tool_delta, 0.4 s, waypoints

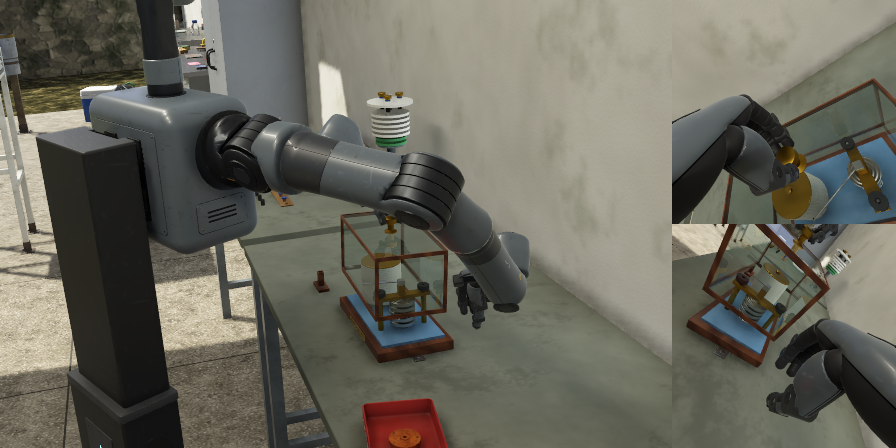R 229 706 1409, -3 99 16, -18 -16 97, 31, tips 17 23 124, 26 71 125, 6 71 124, -13 40 67. L 87 573 1630, 0 100 0, -90 0 -43, 19, tips 16 -28 123, 25 -64 125, 6 -64 125, -14 -58 121. Base. Camera 837, -2 34 94, 100 6 0

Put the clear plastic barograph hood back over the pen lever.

R501499500500500500499t499500500i500499500m500500500r500500500 L500501545500500500485t504475491i499516494m500509496r500500500 B500500500
